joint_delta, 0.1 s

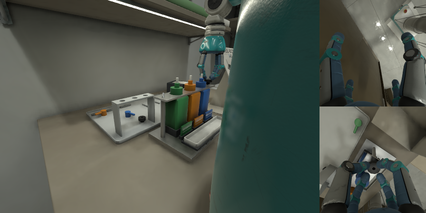R joints 42 138 -68 119 -59 61 18, 214 -582 162, 2 1 -100, -89 45 -1, 23, tips 0 -17 122, 19 0 123, 0 20 123, -17 0 123. L joints 84 96 -58 114 -66 103 -48, 358 397 278, 0 0 -100, 0 -100 0, 126, tips 0 73 123, 73 0 123, 0 -73 123, -73 0 123. Torso joints 479. Base. Head -60 20. Camera 123 -80 222, 47 -81 -35, -86 -51 0

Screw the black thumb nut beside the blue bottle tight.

R526505500505496522370507t500496500i503500500m500503500r495500500 B500500500
